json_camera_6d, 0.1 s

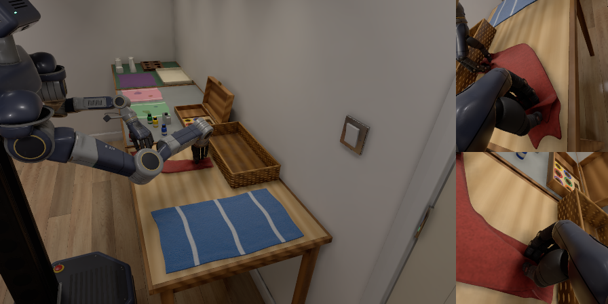R -140 36 1341, -4 86 50, -15 -50 85, 12, tips 15 35 123, 21 62 125, 4 62 125, -12 62 121, -27 63 109. L -400 -2 1385, -1 88 48, -78 -31 54, 14, tips 15 -33 124, 21 -62 125, 4 -62 125, -12 -61 121, -28 -62 109. Base. Camera 1507, 4 -86 -50
{"right": {"position": [-0.140, 0.036, 1.341], "rotation": [-0.987, 0.040, -0.155, -0.154, -0.502, 0.851], "gripper": 0.012, "thumb": [0.015, 0.035, 0.123], "index": [0.021, 0.062, 0.125], "middle": [0.004, 0.062, 0.125], "ring": [-0.012, 0.062, 0.121], "little": [-0.027, 0.063, 0.109]}, "left": {"position": [-0.400, -0.002, 1.385], "rotation": [-0.621, 0.371, -0.690, -0.783, -0.307, 0.541], "gripper": 0.014, "thumb": [0.015, -0.033, 0.124], "index": [0.021, -0.062, 0.125], "middle": [0.004, -0.062, 0.125], "ring": [-0.012, -0.061, 0.121], "little": [-0.028, -0.062, 0.109]}, "base": [0.000, 0.000, 0.000]}

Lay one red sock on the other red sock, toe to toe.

{"right": {"position": [-0.141, 0.036, 1.344], "rotation": [-0.987, 0.041, -0.155, -0.154, -0.501, 0.851], "gripper": 0.028, "thumb": [0.015, 0.020, 0.125], "index": [0.021, 0.066, 0.125], "middle": [0.004, 0.067, 0.125], "ring": [-0.012, 0.067, 0.121], "little": [-0.027, 0.070, 0.109]}, "left": {"position": [-0.402, -0.002, 1.387], "rotation": [-0.622, 0.370, -0.690, -0.783, -0.308, 0.540], "gripper": 0.026, "thumb": [0.015, -0.026, 0.124], "index": [0.021, -0.070, 0.125], "middle": [0.004, -0.069, 0.125], "ring": [-0.012, -0.067, 0.122], "little": [-0.027, -0.070, 0.109]}, "base": [0.000, 0.000, 0.000]}
